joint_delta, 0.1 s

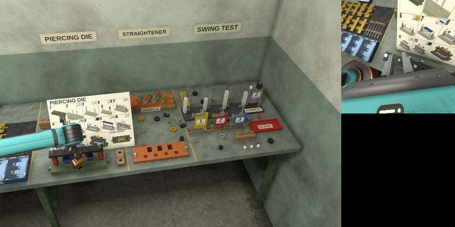R joints 69 9 92 42 90 74, 441 -558 195, 57 38 -73, 55 -83 0, 22. Base. Camera -640 -883 1300, 73 -13 -67, -15 -99 3

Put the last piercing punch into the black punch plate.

R439482470409530510500 B500500500
